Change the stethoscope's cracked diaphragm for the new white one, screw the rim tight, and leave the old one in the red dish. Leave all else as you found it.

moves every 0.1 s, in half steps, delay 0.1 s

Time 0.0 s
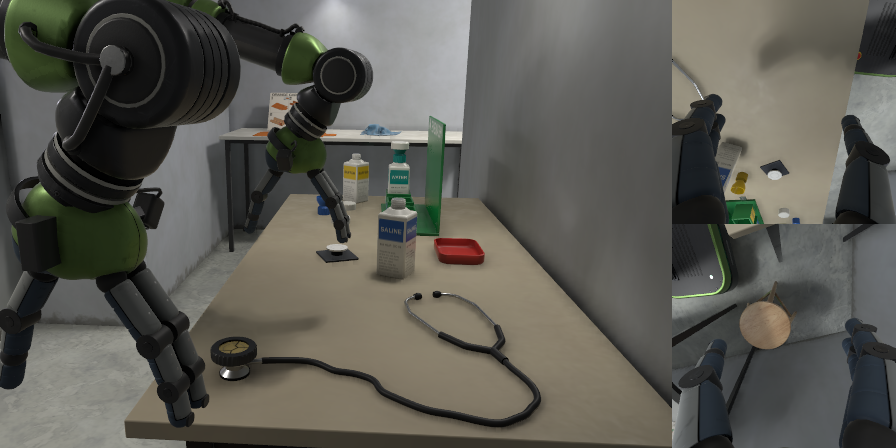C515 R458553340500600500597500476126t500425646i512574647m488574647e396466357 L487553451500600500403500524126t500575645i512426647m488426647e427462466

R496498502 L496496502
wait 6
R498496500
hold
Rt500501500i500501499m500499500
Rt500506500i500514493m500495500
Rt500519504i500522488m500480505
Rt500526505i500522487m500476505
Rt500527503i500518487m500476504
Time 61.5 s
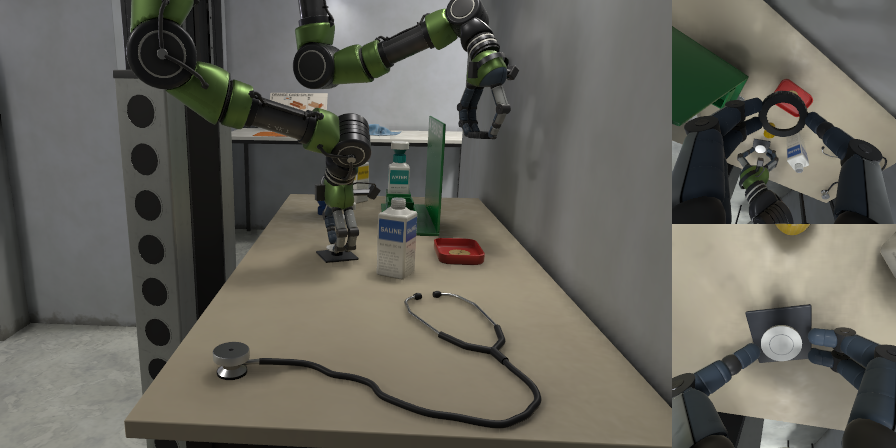C515 R504581515500600500529500404047t500467629i512531630m488531631e434490474 L578522531500600500543500410046t500532645i512469647m488469646e494491579

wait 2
Rt500504500i500496500m500496500
Rt500505500i500495500m500495500
Rt500505500m500495500
Rt500505500i500495500m500495500
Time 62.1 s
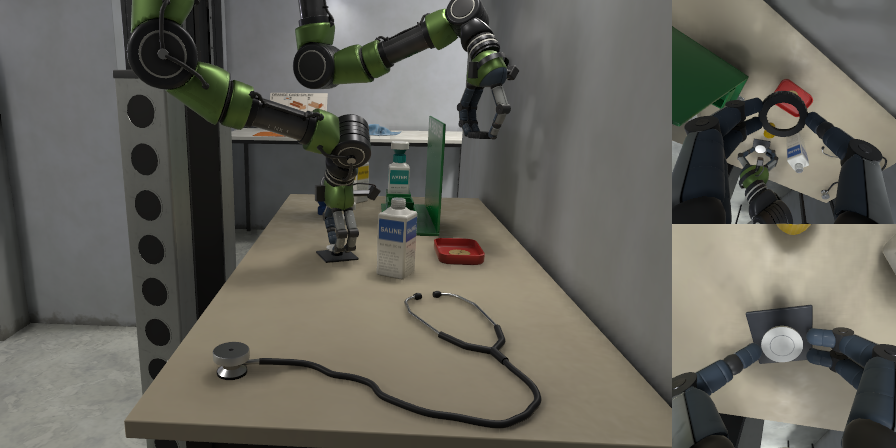C515 R504581515500600500529500404040t500471629i512528630m488528631e434490474 L578522531500600500543500410046t500532645i512469647m488469646e494491579

Rt500505500i500495500m500495500
Rt500505500m500495500
Rt500500501i500499500m500499500
Rt500501499m500499499
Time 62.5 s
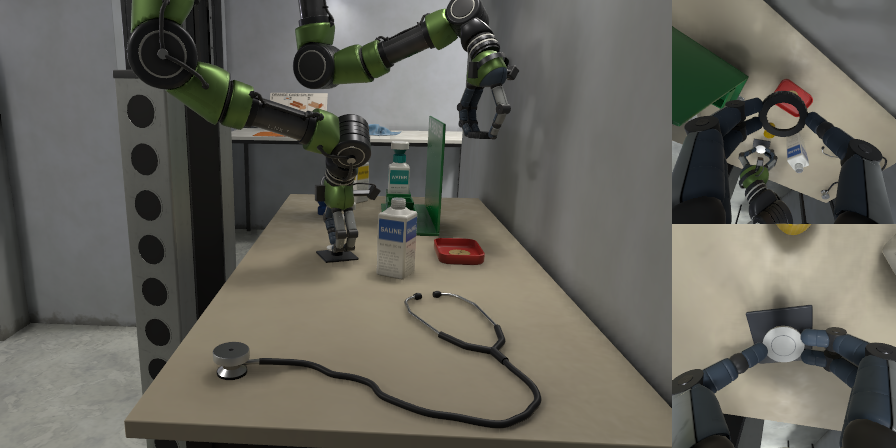C515 R504581515500600500529500404030t500476629i512524630m488523631e434490474 L578522531500600500543500410046t500532645i512469647m488469646e494491579

Rt500502498i500499499m500499499
hold
Rt500503499i500497499m500497499
R500498500
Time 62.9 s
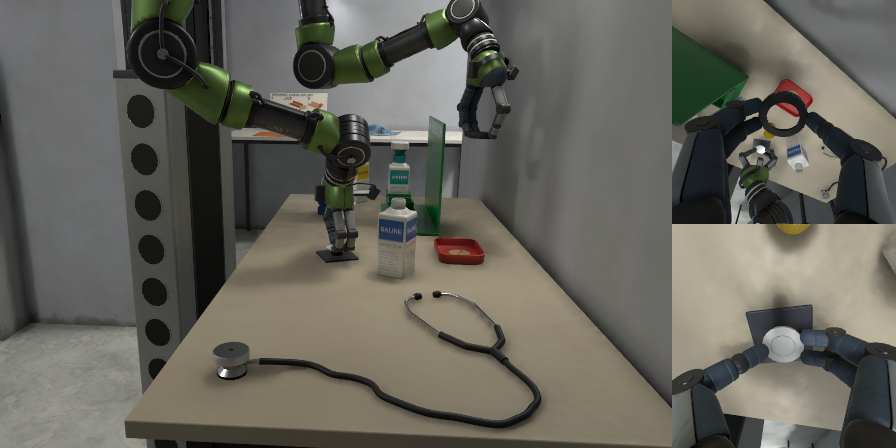C515 R504581515500600500529500404030t500476628i512524630m488523630e434490474 L578522531500600500543500410046t500532645i512469647m488469646e494491579

R500494500
R500492500i500498500
R498488500
R498484500
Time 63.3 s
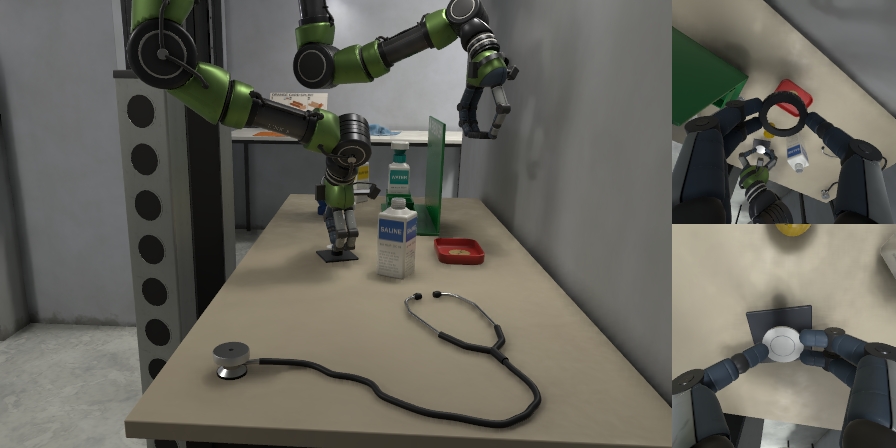C515 R504580515500600500528500404030t500476629i512523630m488523630e433490474 L578522531500600500543500410046t500532645i512469647m488469646e494491579

R498482500
R498480500
R498480500
R498484502
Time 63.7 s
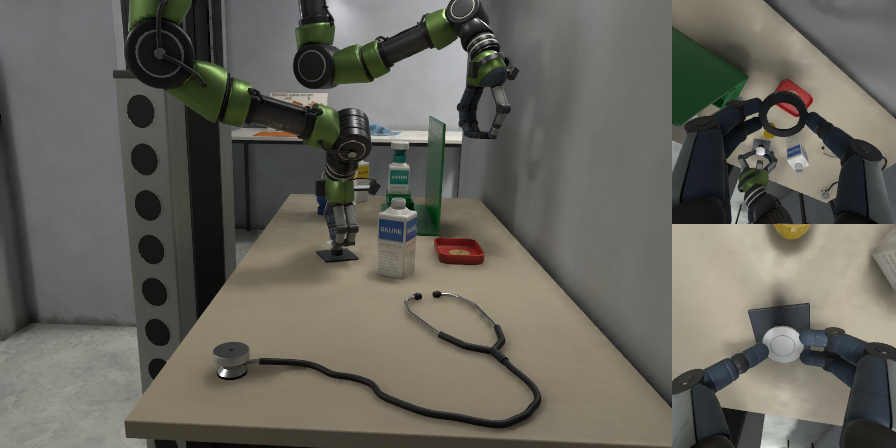C515 R504578515500600500529500404030t500476629i512523630m488523630e432490474 L578522531500600500543500410046t500532645i512469647m488469646e494491579

hold
hold
R498498500
hold
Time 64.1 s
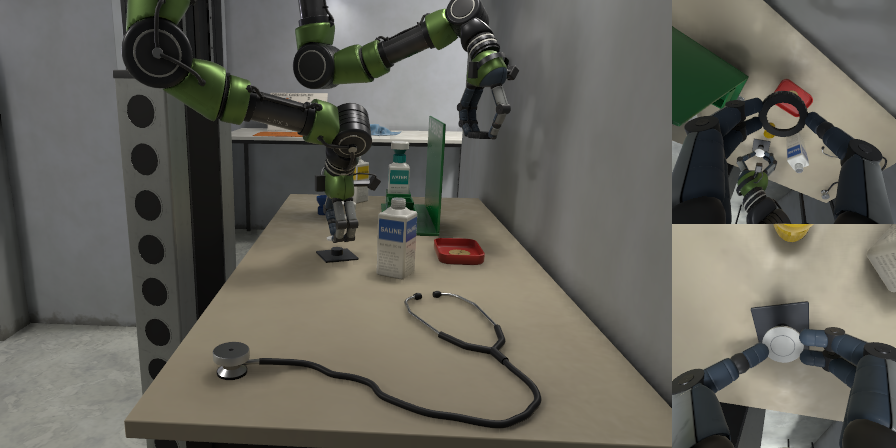C515 R504576515500600500528500404030t500476629i512523630m488523630e432490474 L578522531500600500543500410046t500532645i512469647m488469646e494491579

hold
R498482500
R498466500
R498456500
R498458500
R498470500
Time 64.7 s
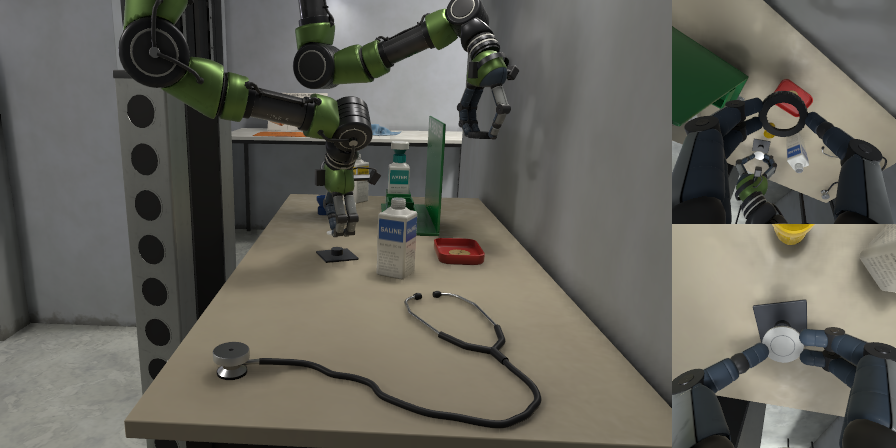C515 R504572515500600500528500404030t500476629i512523630m488523630e430489473 L578522531500600500543500410046t500532645i512469647m488469646e494491579

R500482502
hold
hold
hold
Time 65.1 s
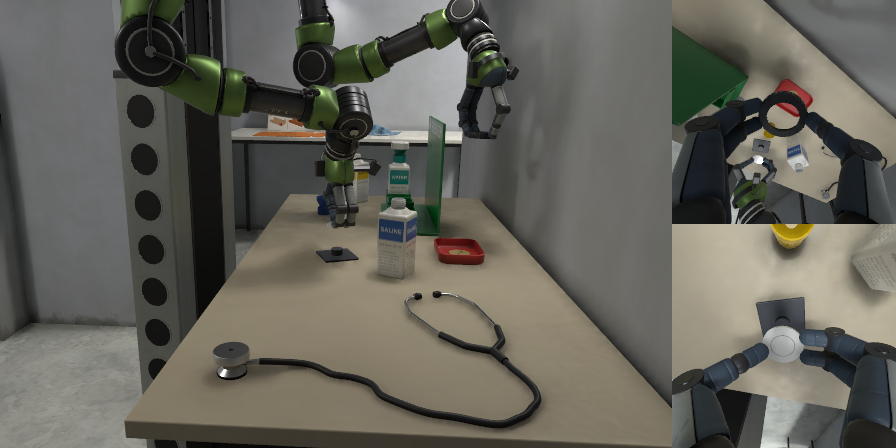C515 R504569515500600500528500404030t500476629i512523630m488523630e430489473 L578522531500600500543500410046t500532645i512469647m488469646e494491579

hold
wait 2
B499495498
B497486495
B495475492
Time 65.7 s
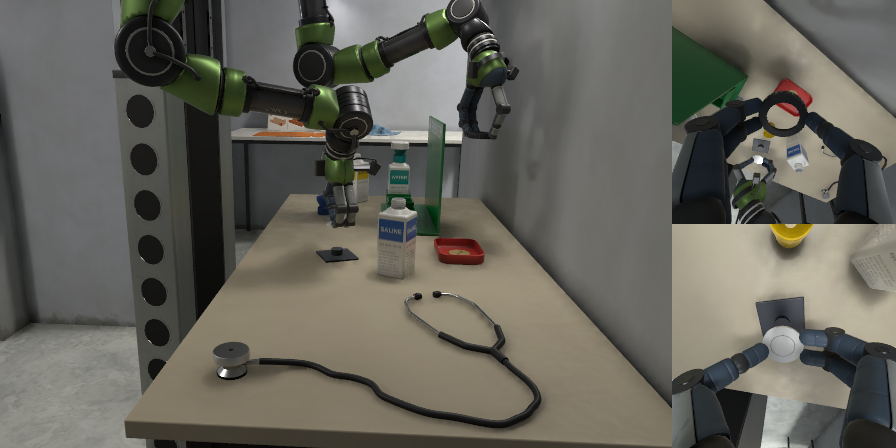C515 R503569513500600500528500404030t500476629i512523630m488523630e428489471 L577522530500600500543500410046t500532645i512469647m488469646e493491577

B493466489
B491456485
B489448482
B488442480
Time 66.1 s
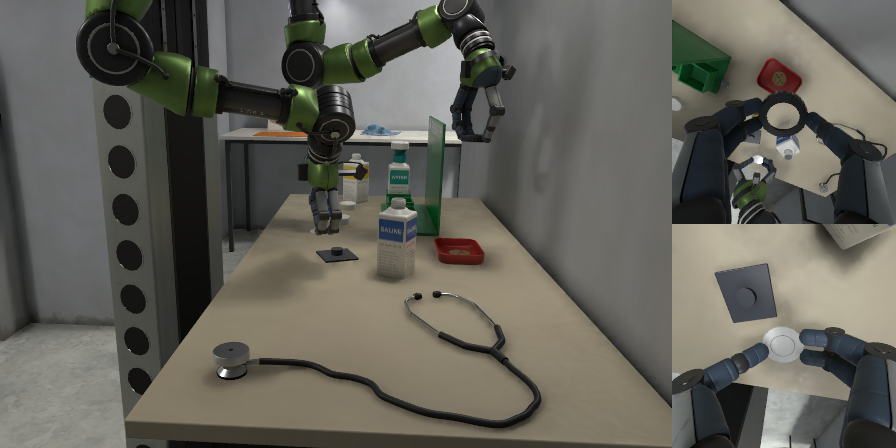C515 R493569495500600500524500403030t500476629i512523630m488523630e416489457 L567522508500600500539500408046t500532645i512469647m488469646e485491560

B487438479
B486435477
B485433477
B486433476
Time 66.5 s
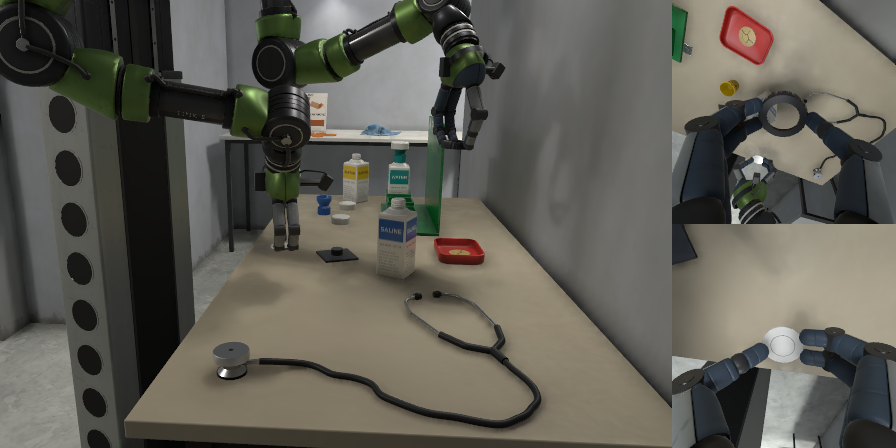C515 R475569469500600500518500402030t500476629i512523630m488523630e397489436 L550522478500600500533500406046t500532645i512469647m488469646e472491534

B486434477
B487437478
B487442480
B489448482
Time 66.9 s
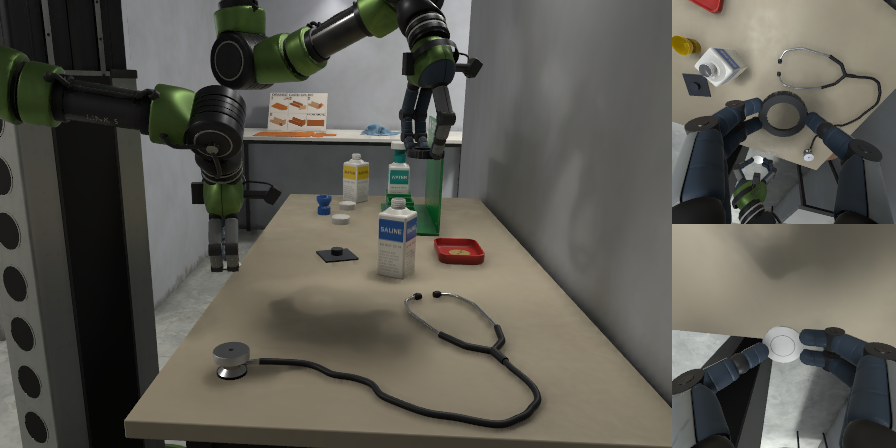C515 R456569444500600501511501401030t500476629i512523630m488523630e376489416 L531522447500600500527500404046t500532645i512469647m488469646e457491510

B491456485
B493464488
B495474491
B497484494
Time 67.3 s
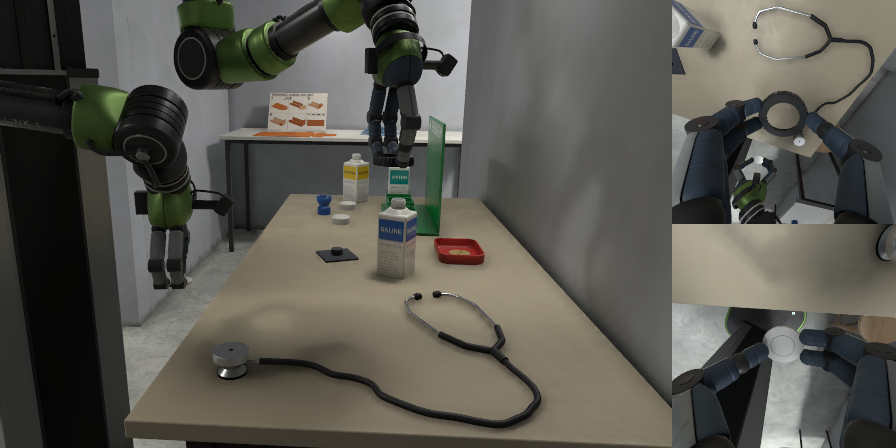C515 R444569430500600501508501400030t500476629i512523630m488523630e363489405 L519522431500600500523500403046t500532645i512469647m488469646e448491495

hold
hold
hold
hold
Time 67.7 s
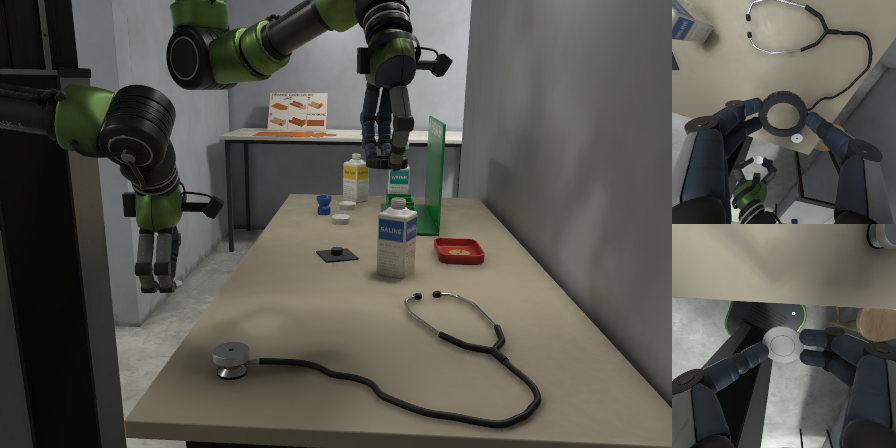C515 R444569429500600500507500400030t500476629i512523630m488523630e362489404 L519522430500600500523500403046t500532645i512469647m488469646e447491494

hold
hold
hold
hold
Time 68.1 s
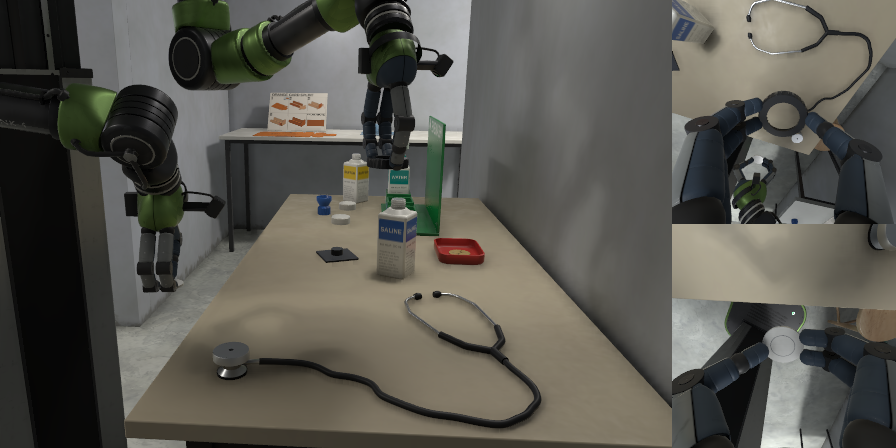C515 R443569429500600500507500400030t500476629i512523630m488523630e362489404 L519522429500600500523500403046t500532645i512469647m488469646e447491494

hold
R502498498
R519496474500504500500
R538494446500508500500 Lt500488498
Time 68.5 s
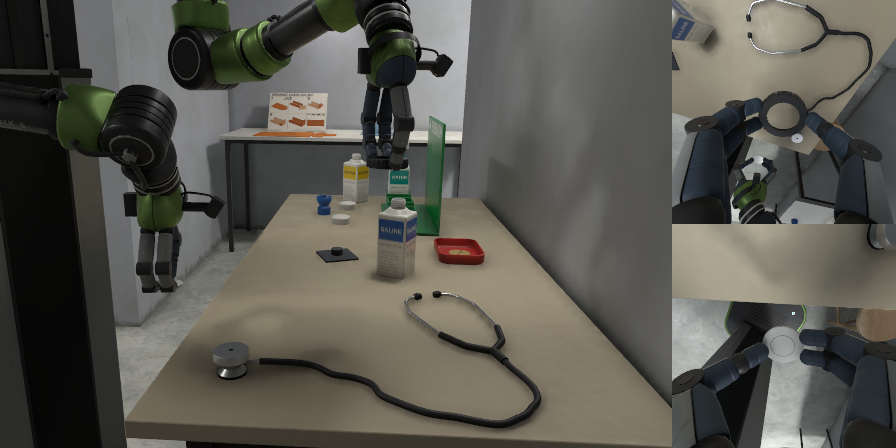C515 R444568428500600500507500400030t500476629i512523630m488523630e362489405 L519522430500600500523500403046t500532645i512469647m488469646e447491494

R560492418500512500500
R570492401498514500500
R572490397498514500500
R570490401498514500500
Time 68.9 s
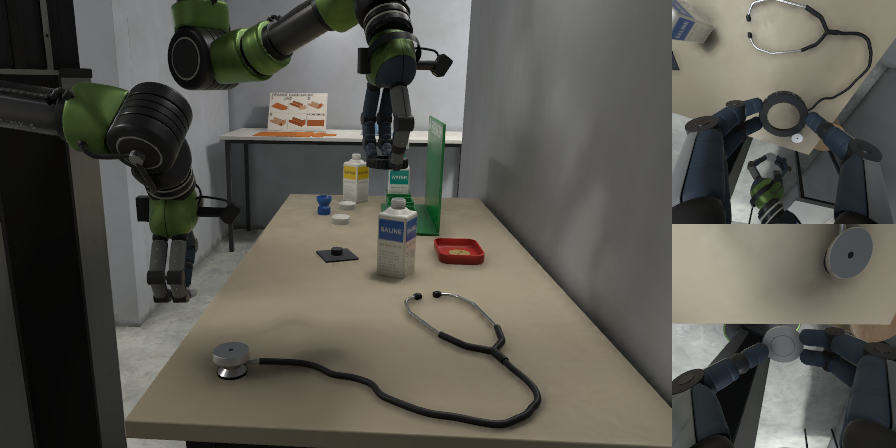C515 R454567415500600500500500400030t500476629i512523630m488523630e371491407 L519522429500600500523500403046t500532645i512469647m488469646e447491494

R558490414498512500500
R546492429498510500500
R529494453
R515496474
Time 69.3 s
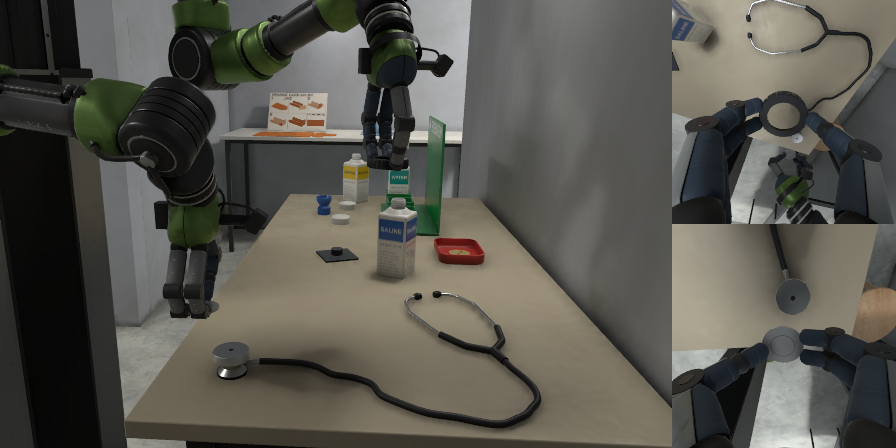C515 R462566402500600500494500400030t500476629i512523630m488523630e380491406 L519522429500600500523500403046t500532645i512469647m488469646e447491494

hold
hold
hold
hold
hold
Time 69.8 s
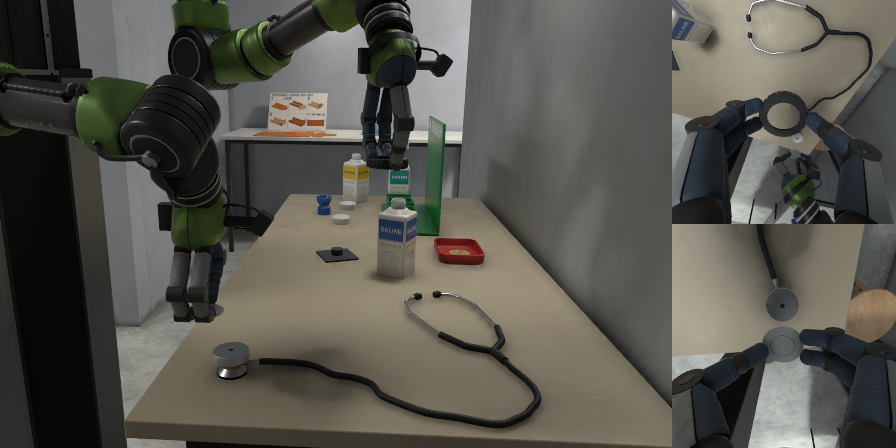C515 R463566401500600500494500400030t500476629i512523630m488523630e381491406 L519522429500600500523500403046t500532645i512469647m488469646e447491494

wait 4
R514518498504500498500
R529534495508500499500
R539546494512502497500
R539546494512500497500
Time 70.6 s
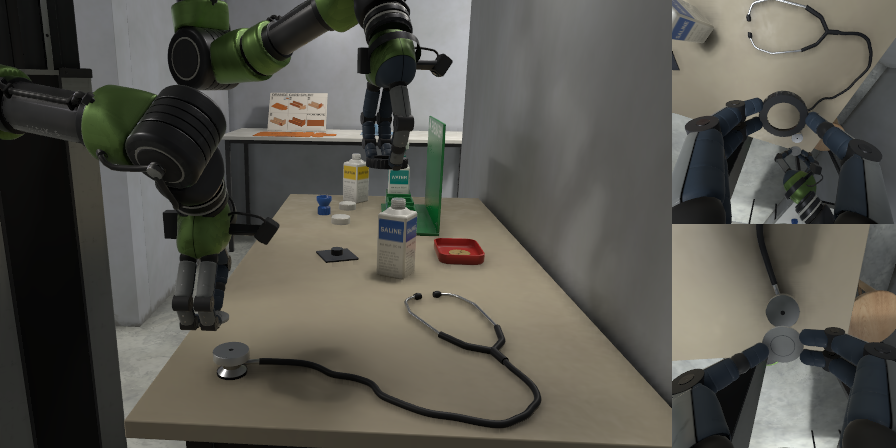C515 R467570401501600503494503400030t500476629i512523630m488523630e385491405 L519522430500600500523500403046t500532645i512469647m488469646e447491494

R527540497508500497500
R516532498
R506524501502500498500i500497499m500498500
R502518500
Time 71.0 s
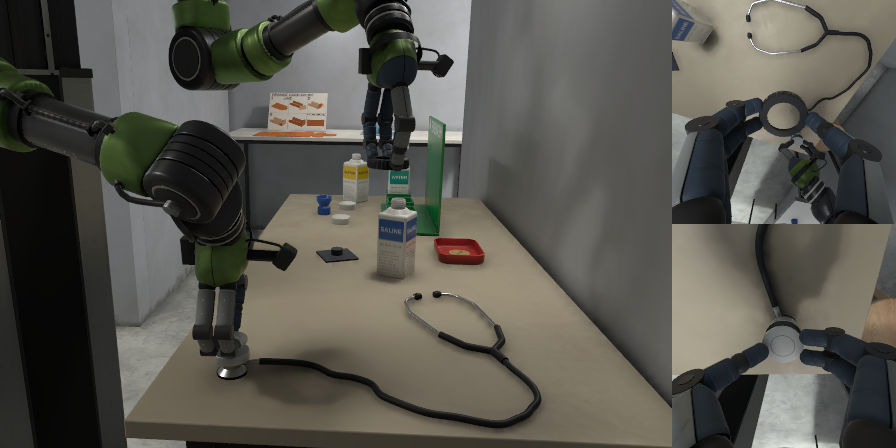C515 R470576400502600507494507400030t500476629i512523630m488523630e391491403 L519522429500600500523500403046t500532645i512469647m488469646e447491494

R500512500
R500508500
hold
hold
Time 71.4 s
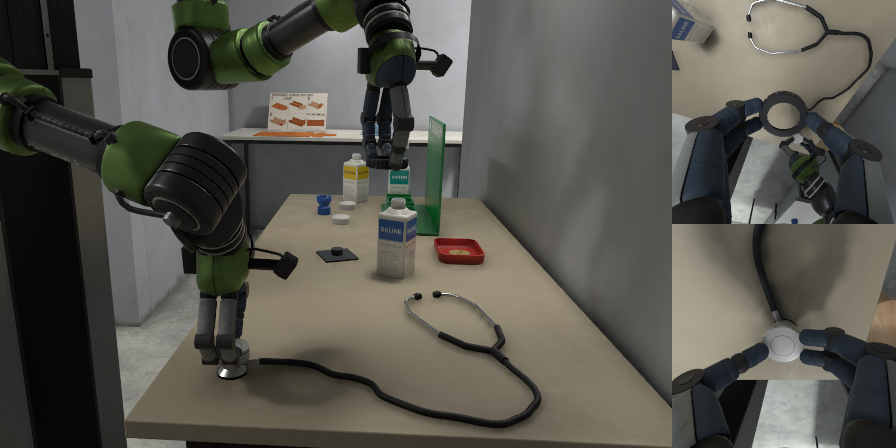C515 R471578400502600507494507400030t500476629i512523630m488523630e392491402 L519522429500600500523500403046t500532645i512469647m488469646e447491494

hold
Rt500502499i500498499
Rt500501500i500499500m500499500
Rt500499500i500501500m500501500
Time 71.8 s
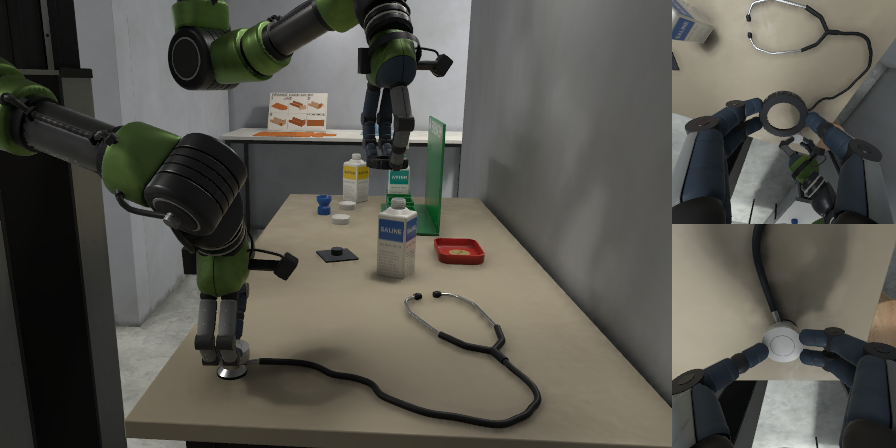C515 R471578400502600507494507400030t500476629i512523630m488523630e392491402 L519522429500600500523500403046t500532645i512469647m488469646e447491494

Rt500498500i500503500m500502500
Rt500496500i500504500m500504500
Rt500495500i500505500m500506500
Rt500493500i500506500m500508500
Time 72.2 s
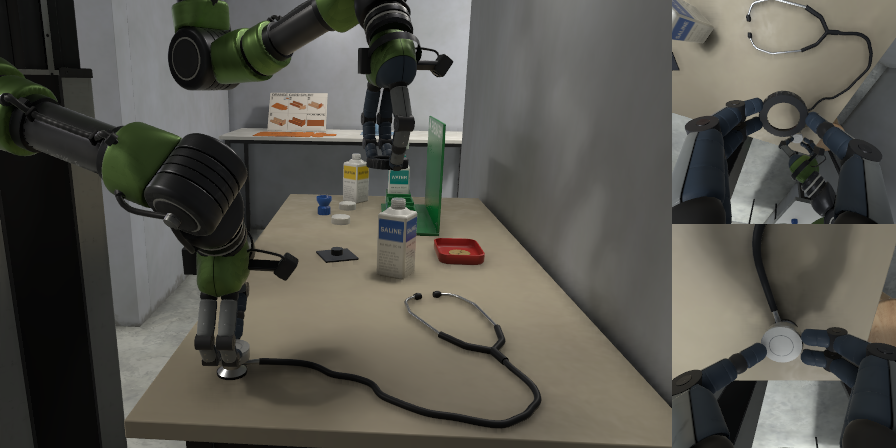C515 R471578400502600507494507400037t500472629i512526630m488526630e392491402 L519522430500600500523500403046t500532645i512469647m488469646e447491494

Rt500495500i500505500
hold
hold
hold
hold
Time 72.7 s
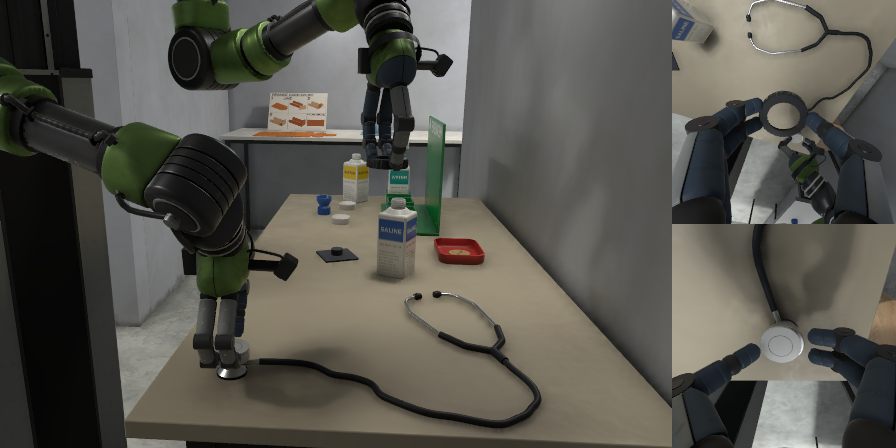C515 R471578400502600507494507400047t500468629i512531630m488532630e392491402 L519522429500600500523500403046t500532645i512469647m488469646e447491494

hold
R498498500
R498494500
R498488500
R498480502
R498474502
R498468502
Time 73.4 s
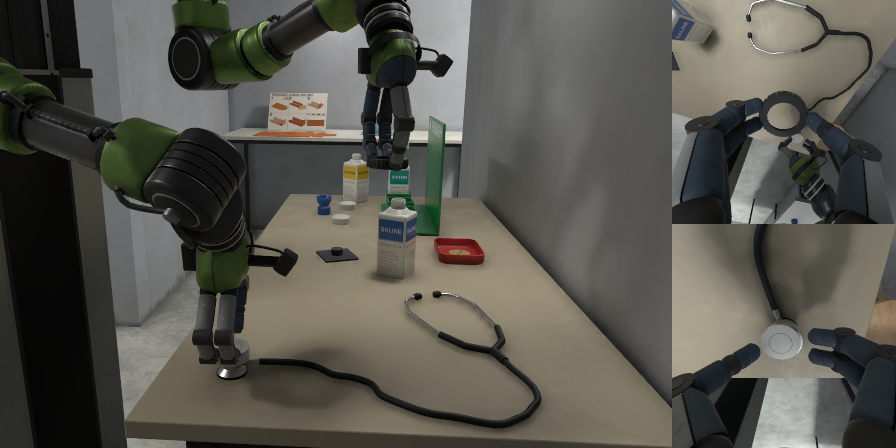C515 R471576400502600507494507400047t500468629i512531630m488532630e391491403 L519522429500600500523500403046t500532645i512469647m488469646e447491494

R498468500
R498472500
R498482500
R498490502
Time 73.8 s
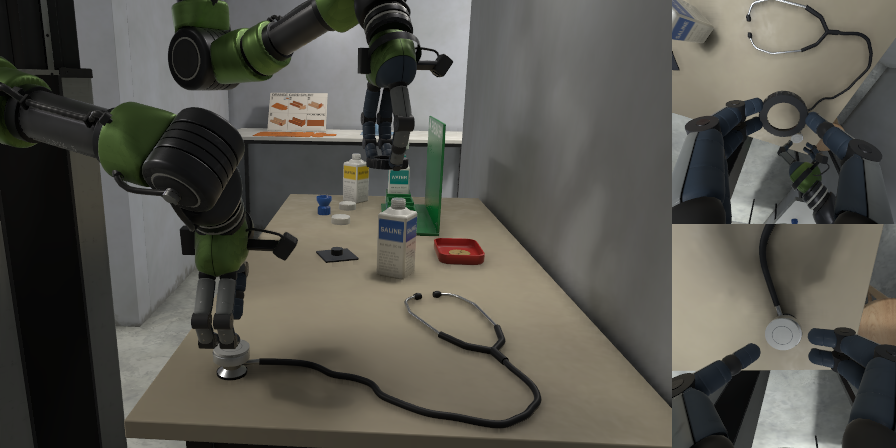C515 R471571400502600507494507400047t500468629i512531630m488532630e390491403 L519522430500600500523500403046t500532645i512469647m488469646e447491494

hold
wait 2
Rt500503503i500497502m500497502
hold
Rt500503503i500497502m500497502
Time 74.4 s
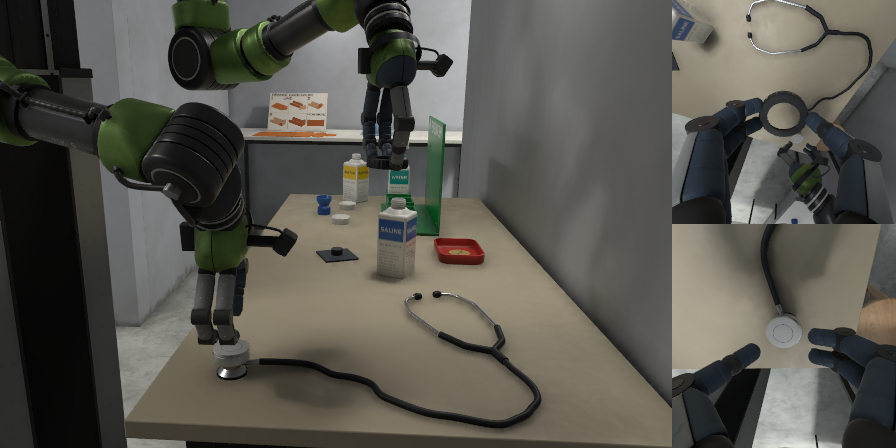C515 R471571400502600507494507400045t500469631i512530631m488531631e389491403 L519522429500600500523500403046t500532645i512469647m488469646e447491494

Rt500503503i500504502m500496502
Rt500503503i500508502
Rt500504503i500508502m500496502
Rt500504503i500508501m500496502
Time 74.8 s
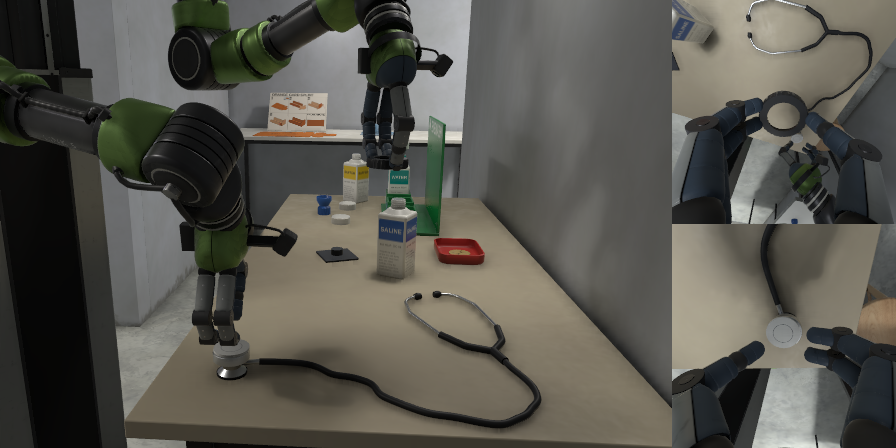C515 R471571400502600507494507400041t500472634i512534634m488527633e389491403 L519522429500600500523500403046t500532645i512469647m488469646e447491494

Rt500504503i500509501m500496502
Rt500504503i500509501m500496502
Rt500504503i500509501m500496502
Rt500504503i500507501m500496502
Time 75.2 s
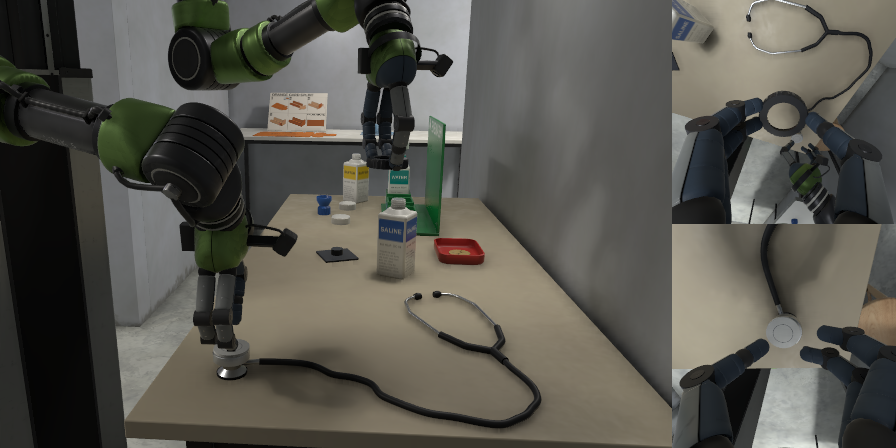C515 R471571400502600507494507400039t500477638i512544635m488523636e389491403 L519522429500600500523500403046t500532645i512469647m488469646e447491494

Rt500501503i500505501m500496502
Rt500498503i500504501m500496501
Rt500496503i500504501m500496501
R496496500500500496500t500495503m500496501 L494502499500502500500
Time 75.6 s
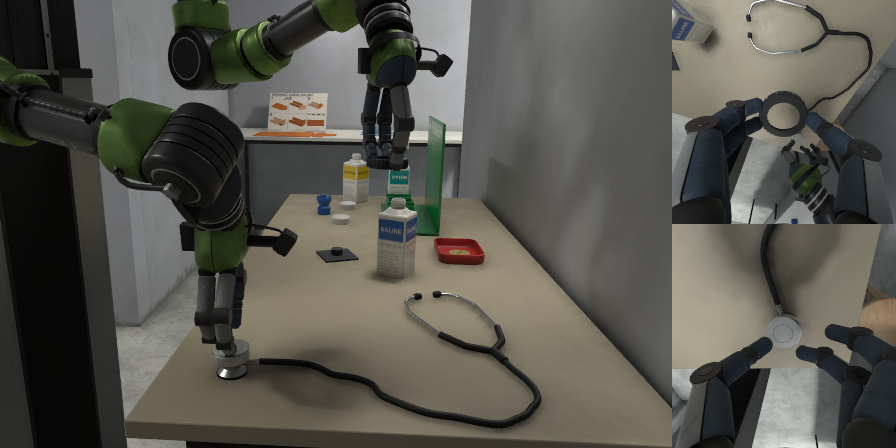C515 R471571400502600507494507400040t500478642i512550637m488518638e389491403 L519522429500600500523500403046t500532645i512469647m488469646e447491494

R485486492500494478500t500495503i500503501m500496501 L471518487500510500500
R471476487501486456500t500496502i500503501m500497501 L445538474500520500500
R456478483499480434500i500503501m500499502 L418556461500532500500
R445486484497476419500i500503501m500501502 L401566453500538500500
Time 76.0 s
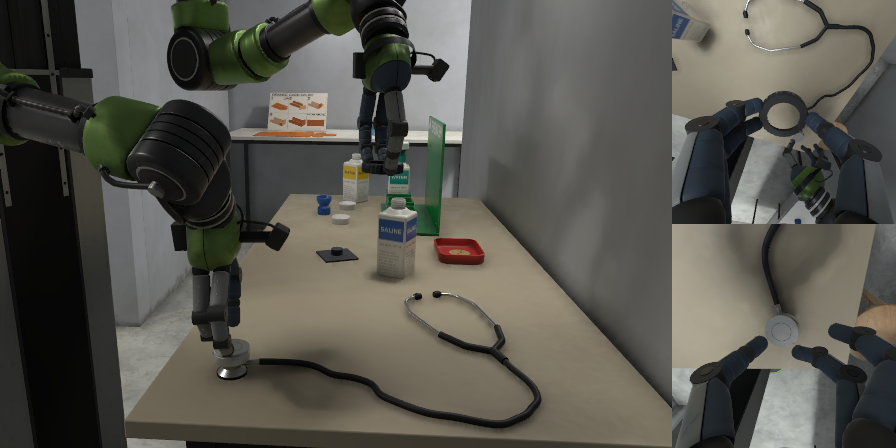C515 R469569399515599508499508400045t500472645i512554638m488514639e380491406 L515526427500600500517500401046t500532645i512469647m488469646e444491496

R443498490496476413500i500503501m500502502 L391574447500542500500
R448510494492476413500i500503501m500502502 L387578445498544500500
R456518499490478414500i500503501m500502502 L387582445498544500500
R462524502487482418500i500503501m500502502 L387582447498544500500
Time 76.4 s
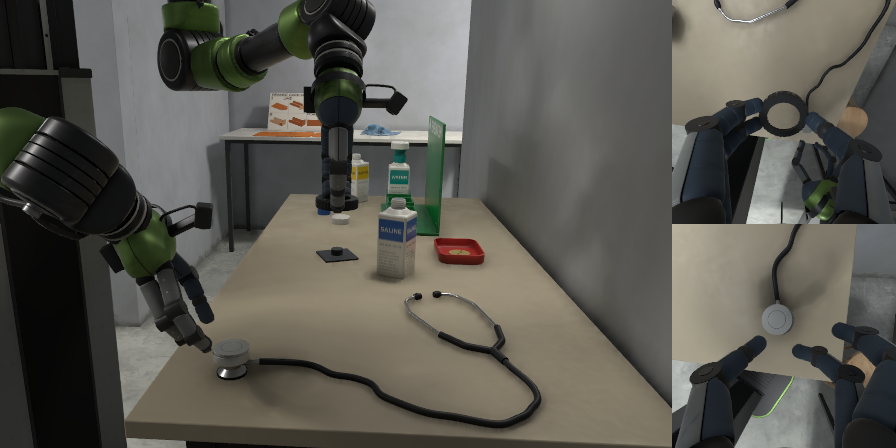C515 R461568397555583511515503401048t500472645i512558639m488517642e365489417 L498537419500600501494501400046t500532645i512469647m488469646e440491499

R467528504485484420500i500503501m500502502 L385582447498544502500
R471532505482486424500i500503501m500502502 L385578449500544502500
R477534505482488430500i500503500m500503502 L391574451500542502500
R481532504483490438500i500504500m500503502 L398568456498538500500
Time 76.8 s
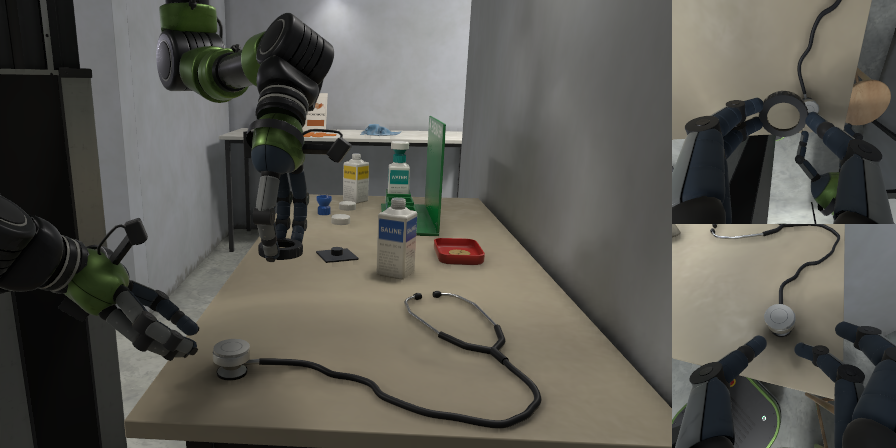C515 R457573397584553512521488403052t500472645i512562640m488519644e366489422 L480550410500600501471501404046t500532645i512469647m488469646e439491499

R487526505486492450500i500504500m500503502 L413558464498532500500
R490520503488494460500 L431546472498526500500
R494514503491496473500i500503500 L454528481498518502500
R496508504494498483500i500503500
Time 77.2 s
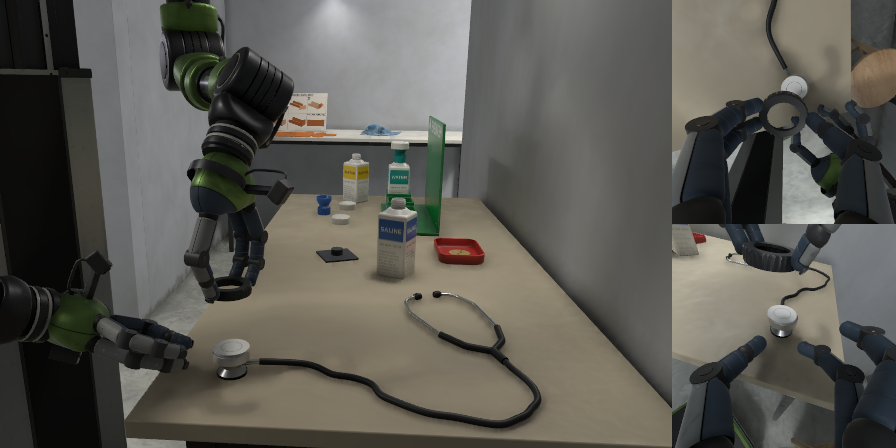C515 R455576398595530512520475405055t500472645i512565640m488522646e372490418 L467559405501600500455501411046t500532645i512469647m488469646e440491498

R498504502i500503500 L488506497
Ri500503500
Ri500503500
Ri500503500
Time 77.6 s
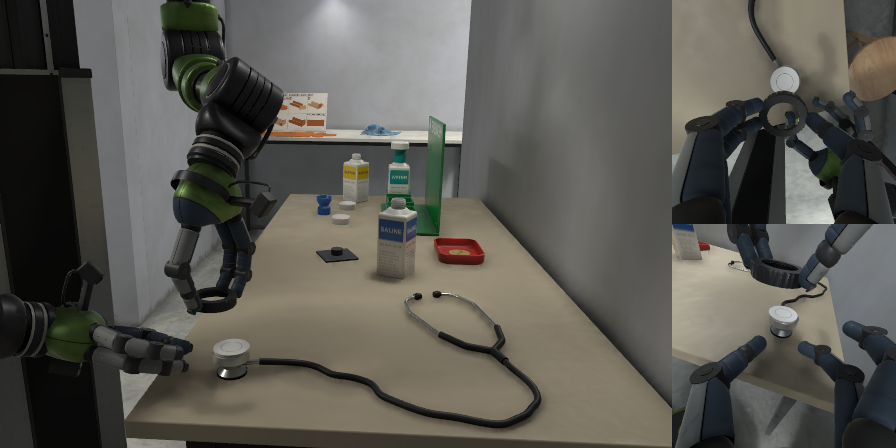C515 R455577398596525512519472406057t500472645i512569640m488523647e373490417 L465560404500600500452500412046t500532645i512469647m488469646e440491498

Ri500503500
Ri500503500
Ri500503500
Ri500503500
Ri500503500 L500498502
R500498504i500503500
Ri500503500
Ri500503499
